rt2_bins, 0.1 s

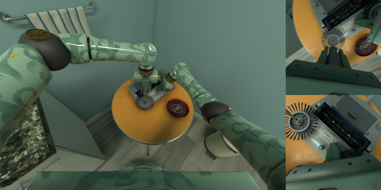R 611 -106 811, 3 51 -86, 99 12 11, 0. L 508 -13 931, 2 1 -100, -5 -100 -1, 32. Base. Head 0 52. Camera 152 0 1334, 62 0 -79, 0 -100 0

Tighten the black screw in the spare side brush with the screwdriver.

0 128 128 128 128 128 128 255 128 128 128 127 127 86 255 128 128 128 128 128
